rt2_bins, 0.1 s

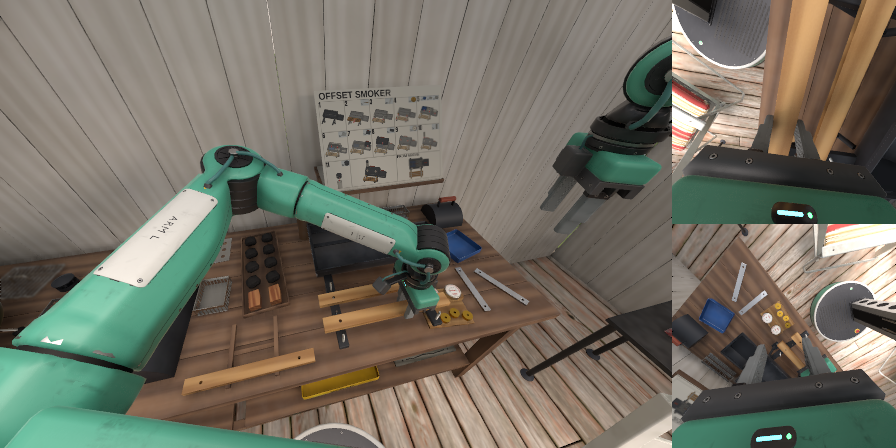R 478 -342 432, 0 -1 -100, -98 18 0, 52. L 437 -134 159, 0 0 -100, 95 32 0, 31. Base. Head 6 41. Camera 139 6 675, 75 8 -66, 10 -99 0

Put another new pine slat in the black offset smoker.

0 128 128 128 128 128 128 134 128 128 125 128 128 128 254 128 128 128 128 128
